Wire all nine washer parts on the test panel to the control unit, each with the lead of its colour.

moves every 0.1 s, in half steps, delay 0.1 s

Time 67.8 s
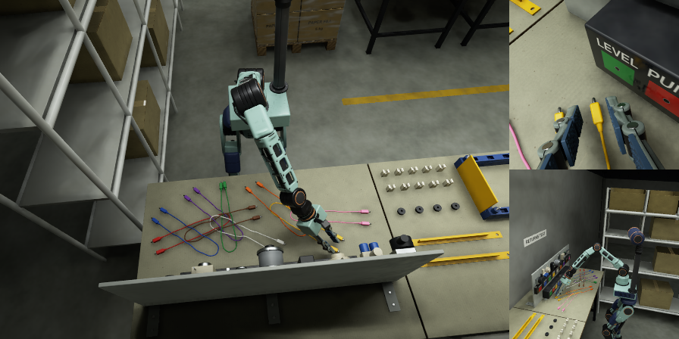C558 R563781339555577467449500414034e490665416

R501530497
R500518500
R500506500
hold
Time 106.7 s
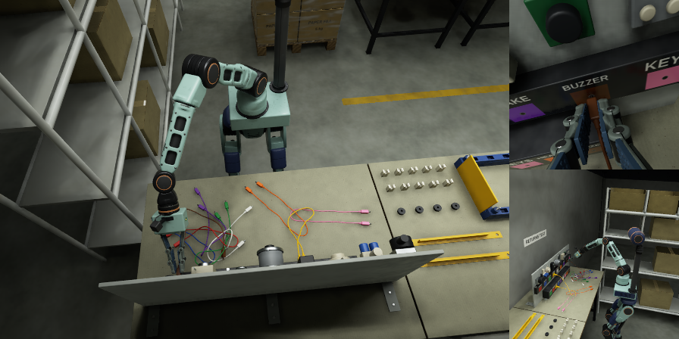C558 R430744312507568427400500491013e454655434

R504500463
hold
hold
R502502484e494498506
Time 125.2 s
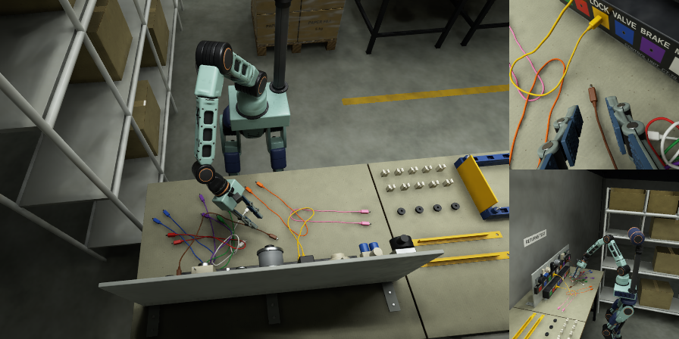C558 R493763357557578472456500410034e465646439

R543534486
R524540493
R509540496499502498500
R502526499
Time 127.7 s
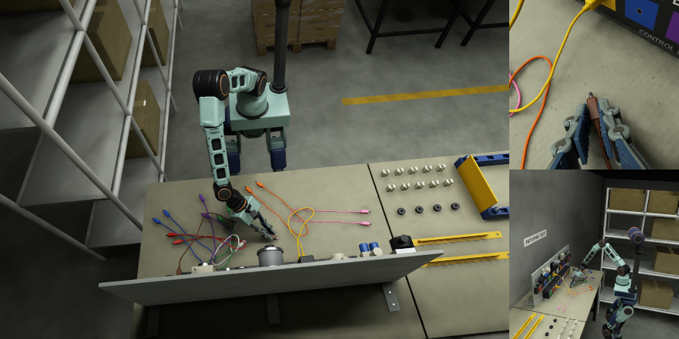C558 R504785353557577470454500411013e462661425

R500472500500502500500
R498442501500506500500
R495412503500518500500
R488396503500532500500
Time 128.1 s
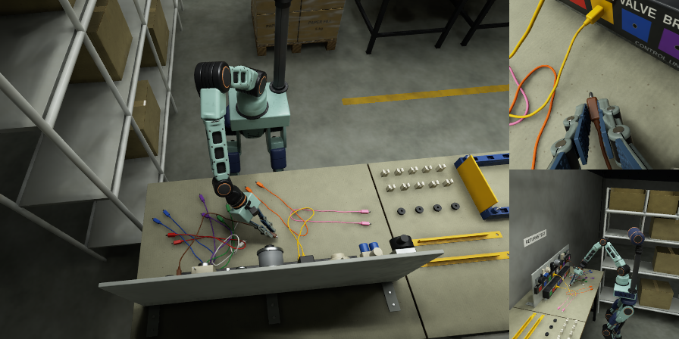C558 R504777353556577468450500413013e463656429

R473390506500544500500
R458394509502548499500
R441402513502548499500
R426412515502550499500
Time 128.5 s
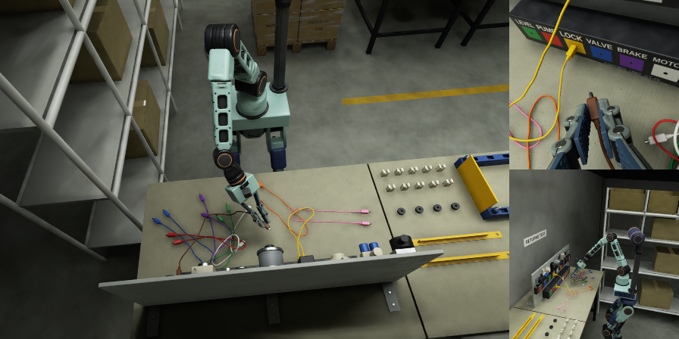C558 R497753354542577451424500435013e472639448

R414420519500550500500
R404428518501548502500
R395438515503544501500
R392452512502538499500
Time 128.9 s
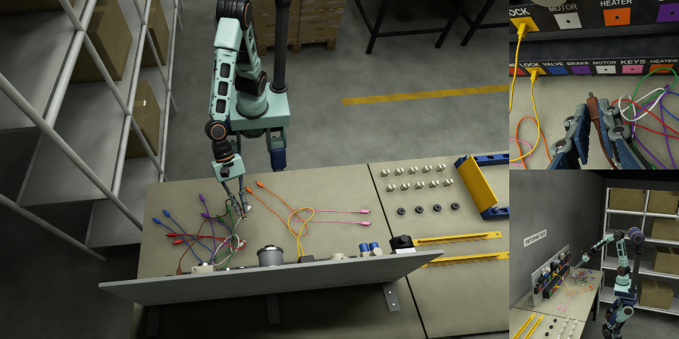C558 R477735359521577439405500468013e480630467

R392470504500528500500
R394486496501520502500
R393508487501516502500
R393526480500512500500
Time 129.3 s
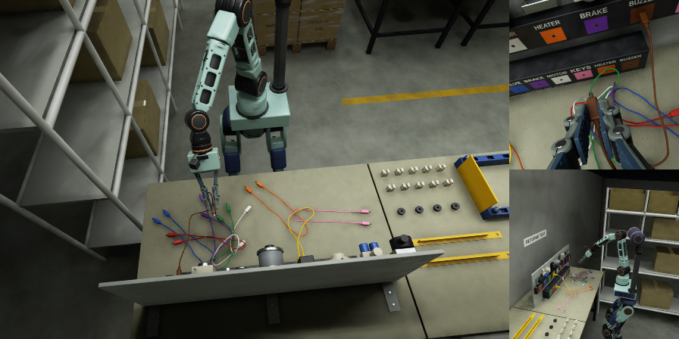C558 R453730359509577437401501487013e480629471

R405540472498508501500
R427550467
R461562456
R488570446
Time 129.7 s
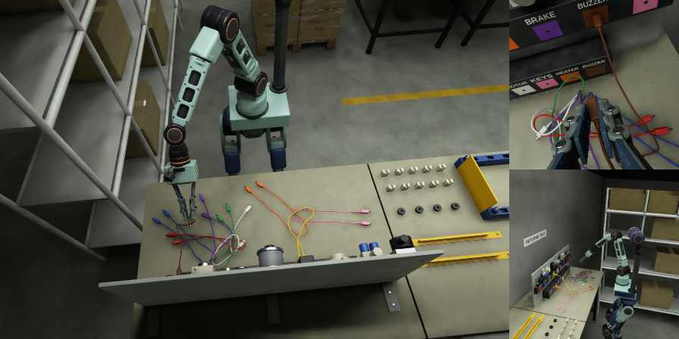C558 R435739353506577437400501492013e470634460

R502570424501500502500
R509560410
R513544415e495546427
R511526433e502536446
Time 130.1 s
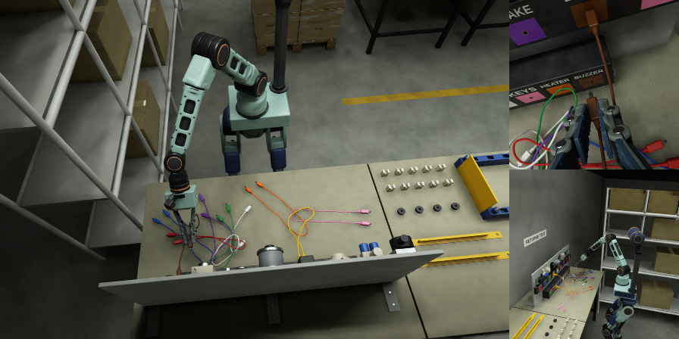C558 R434754336506578438400500491013e462644444

R507510464e501520473
R504502488e498506494
Re498500501
hold
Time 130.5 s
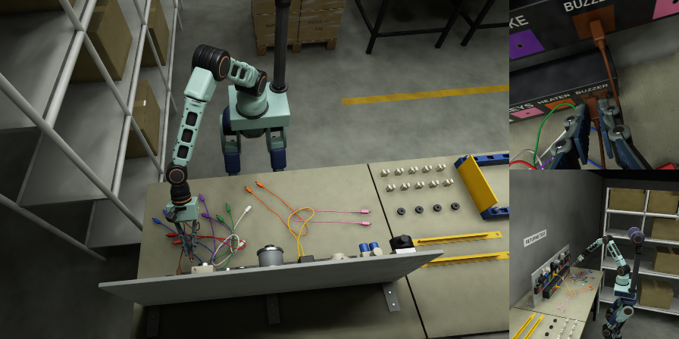C558 R435756329505578437400500492013e463649436

hold
hold
R503522491
R503544483
R503556483
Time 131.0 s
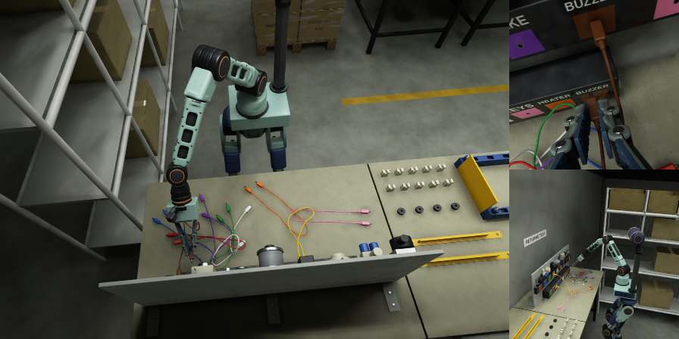C558 R436757329505578437400500491013e462650436

R501552490
R499552496
R499550496
R500532493
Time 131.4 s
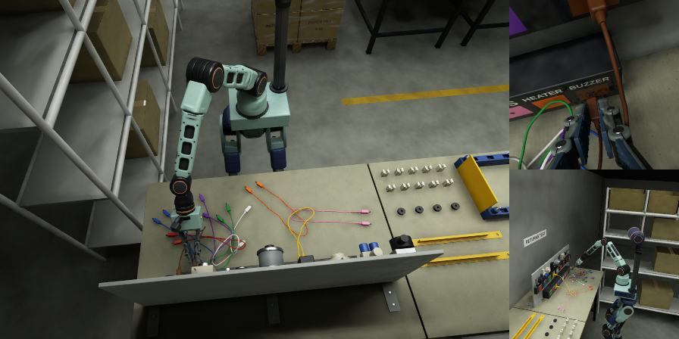C558 R436770326505578437400500491013e456657431

R502514492
R501506487e508510487
R502506482e511512483
R503504479e511512483
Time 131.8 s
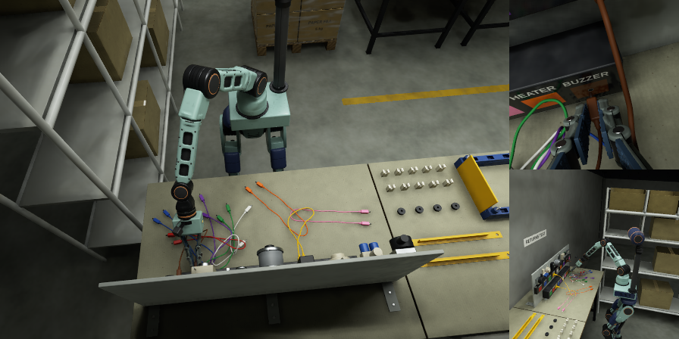C558 R436774324506578437400500491013e455661429

R505500475e514512481
R505500468e516516480
R504500463e514518478
R504500466e506514487
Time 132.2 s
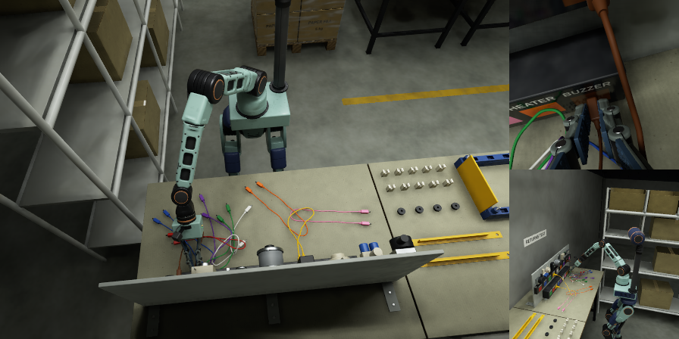C558 R436775321506578438400500491013e458663425

R504500466e494510494
Re491510497
hold
R504500471
R503500486
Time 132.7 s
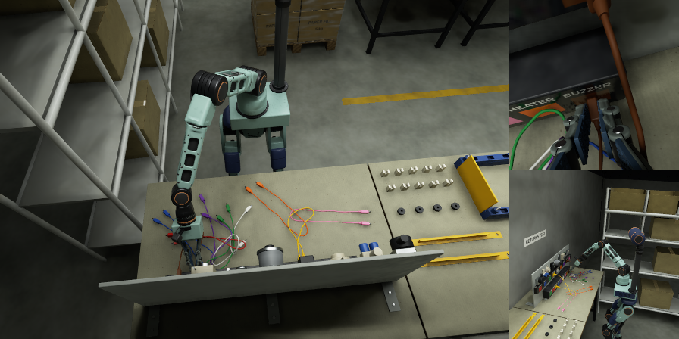C558 R437775320506579439400500491013e460663424

R499500503
R502500506
hold
hold
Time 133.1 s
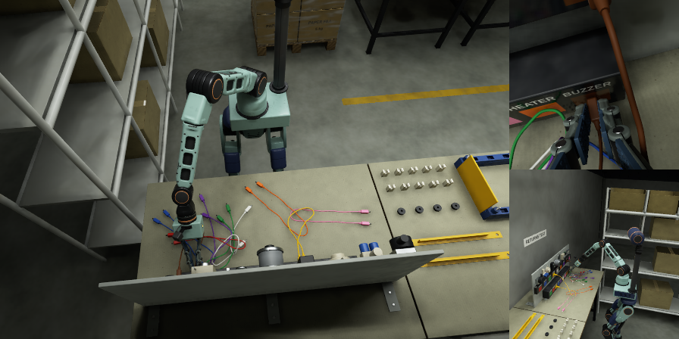C558 R437775321505577437400500492013e456662426

R501498504
R501498504500498500521
hold
hold
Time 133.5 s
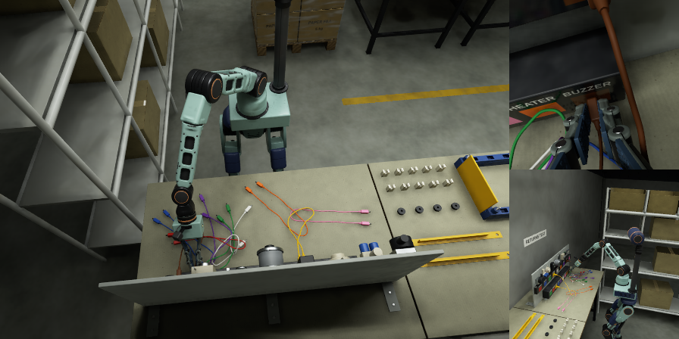C558 R437775321505577437400500491013e456662427

hold
hold
hold
R501498502
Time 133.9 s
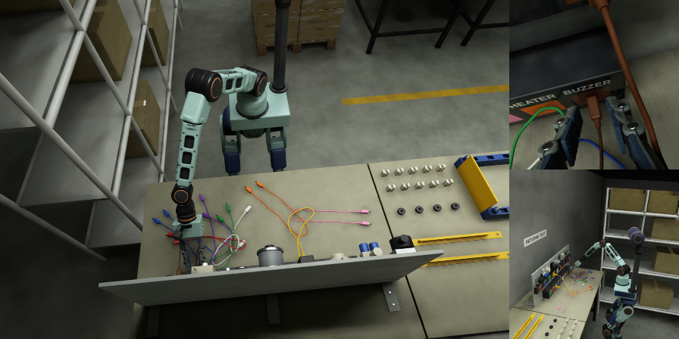C558 R437775321506577437400500491034e456662427

R499484513
R497462531
R494438552
R494422567
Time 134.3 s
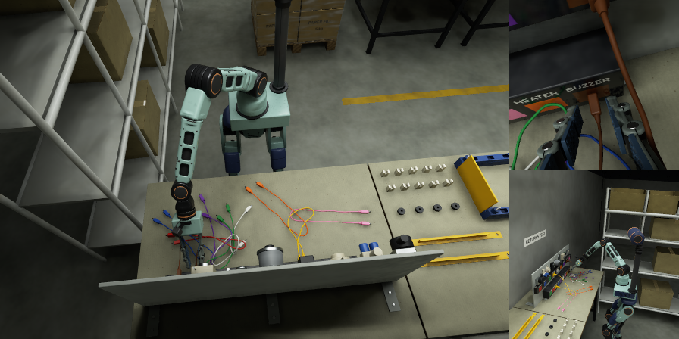C558 R436771324506577437400500491034e456658430

R494426564504502499500
R495440554512504499500
R497454543521508498500
R495462539531516499500
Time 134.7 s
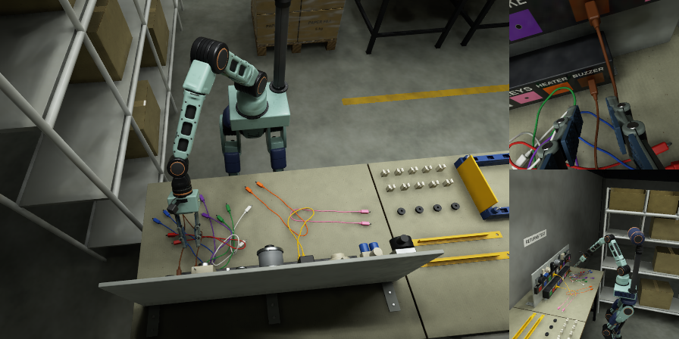C558 R435755338504579439400500493034e463645442

R486468543538526499500
R476474550544534497500
R465488552543544496500
R459502547537552494500e534530453
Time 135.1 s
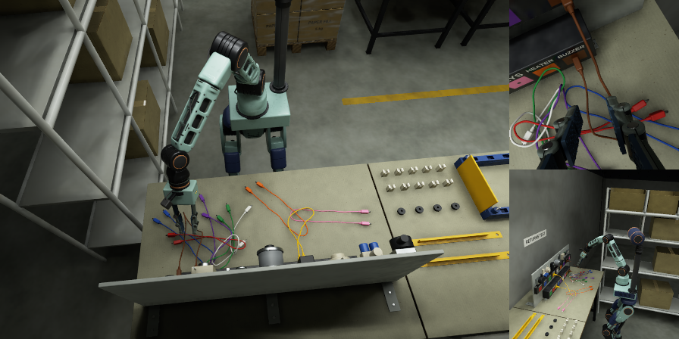C558 R432748348497592461401502510034e478643439

R459512539527558494500
R462520533517562493500
R464522529509566496500
R465522523503564501500
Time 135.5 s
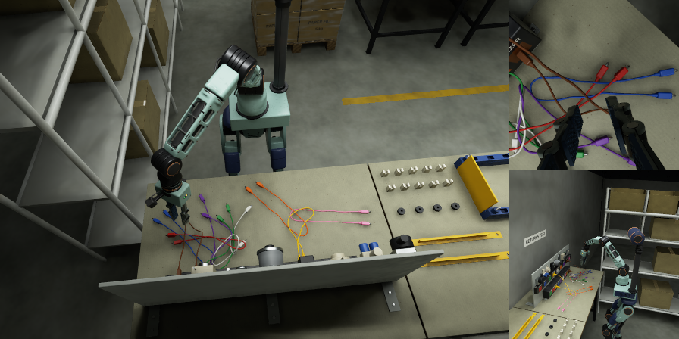C558 R423750357491598484414501551034e482649431

R470522520496564505500
R472520519494564509500
R472518519493564514500
R473520518495564518500
